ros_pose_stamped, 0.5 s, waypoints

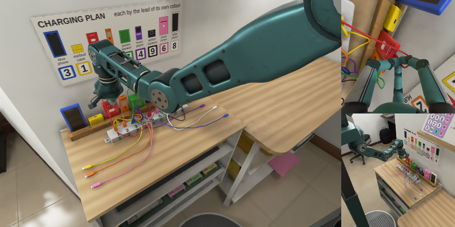R 656 161 140, 65 1 -76, 76 0 65, 0, tips 0 -5 148, 8 5 151, -9 5 150. Base. Camera 10 283 592, 61 -42 -67, -55 -83 1
pose: {position: {x: 0.6562, y: 0.1614, z: 0.1402}, orientation: {x: 0.662, y: 0.666, z: 0.246, w: 0.241}}
gripper: {position: 0.0000}
thumb: {thumb_x: 0.0000, thumb_y: -0.0047, thumb_z: 0.1482}
index: {index_x: 0.0083, index_y: 0.0048, index_z: 0.1506}
middle: {middle_x: -0.0088, middle_y: 0.0051, middle_z: 0.1504}
base: {forward: 0.0000, left: 0.0000, turn_left: 0.000}

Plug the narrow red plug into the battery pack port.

pose: {position: {x: 0.6569, y: 0.1610, z: 0.1360}, orientation: {x: 0.662, y: 0.668, z: 0.241, w: 0.240}}
thumb: {thumb_x: 0.0000, thumb_y: -0.0087, thumb_z: 0.1504}
index: {index_x: 0.0060, index_y: 0.0034, index_z: 0.1498}
middle: {middle_x: -0.0078, middle_y: 0.0044, middle_z: 0.1499}
base: {forward: 0.0000, left: 0.0000, turn_left: -0.001}
